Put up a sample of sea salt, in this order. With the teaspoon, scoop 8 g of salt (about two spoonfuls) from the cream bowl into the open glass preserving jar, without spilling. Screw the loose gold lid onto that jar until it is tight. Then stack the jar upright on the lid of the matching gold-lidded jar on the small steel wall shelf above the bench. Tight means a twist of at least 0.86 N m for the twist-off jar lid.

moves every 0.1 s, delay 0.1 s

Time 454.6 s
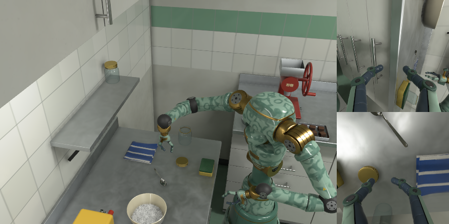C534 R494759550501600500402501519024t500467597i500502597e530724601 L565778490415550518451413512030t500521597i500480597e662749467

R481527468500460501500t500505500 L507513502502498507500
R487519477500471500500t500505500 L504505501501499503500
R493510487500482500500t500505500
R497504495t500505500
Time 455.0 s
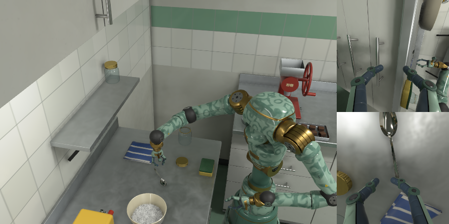C534 R486770537500600501407501464016t500474597i500501597e526728585 L568784491410539517461408507030t500521597i500480597e667751475

Rt500505500
Rt500506500
Rt500506500
Rt500506500
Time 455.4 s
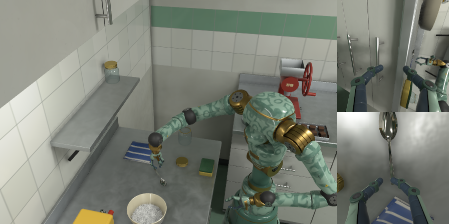C534 R485771535500600501410500457010t500480597i500501597e526728583 L568784491410539517462408507030t500521597i500480597e667750475

Rt500506500
R502498501t500506500
Rt500506500
R502499501t500506500
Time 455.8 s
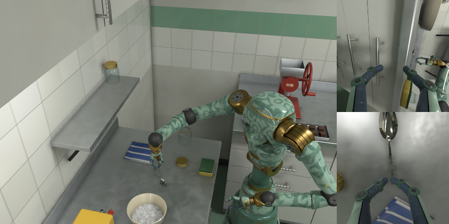C534 R485771535500600501409500458003t500488597i500501597e526728584 L568784491410539517462408507030t500521597i500480597e667750475

Rt500506500
Rt500507500
Rt500510495i500487492
R500501500t500518489i500476482
